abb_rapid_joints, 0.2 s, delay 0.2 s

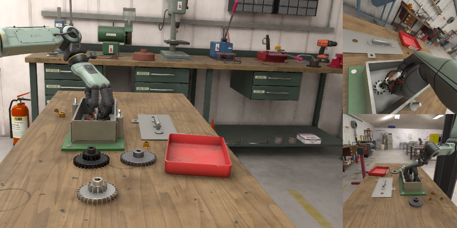R joints 33 11 82 -37 -89 85, 424 -363 53, 0 0 -100, -47 -88 0, 39, tips 19 27 149, 30 85 150, 8 85 150, -13 48 79. Torso joints 833. Base. Camera -639 -775 364, 95 15 -26, 17 -98 6
MoveAbsJ [32.5,10.8,81.7,-36.9,-89.1,85.0], vmax, fine, tool0;
g_MoveTo 39.0;
Set_thumb [19.5,26.8,148.5];
Set_index [30.3,84.8,150.2];
Set_middle [7.8,85.2,149.9];
Set_ring [-13.4,48.5,79.3];
Set_torso [833.3];
Set_base [0.0,0.0,0.0];

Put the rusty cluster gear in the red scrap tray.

MoveAbsJ [32.5,10.8,81.4,-36.9,-89.1,85.0], vmax, fine, tool0;
g_MoveTo 30.6;
Set_thumb [19.6,27.6,148.6];
Set_index [30.4,79.4,150.4];
Set_middle [7.7,79.7,150.0];
Set_ring [-13.4,48.5,79.4];
Set_base [0.2,0.0,0.0];
